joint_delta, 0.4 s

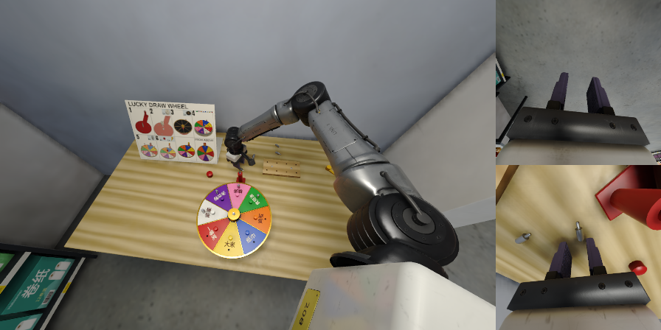R joints 85 54 -123 84 -86 56 29, 500 -421 47, -9 0 -100, 2 100 0, 28. L joints 79 74 -96 131 76 -79 -1, 360 330 187, 0 0 -100, -86 -51 0, 34. Torso joints 421. Base. Head -56 57. Camera 199 -58 738, 31 -46 -83, -83 -56 0

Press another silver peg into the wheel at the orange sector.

R463477504466500474490500
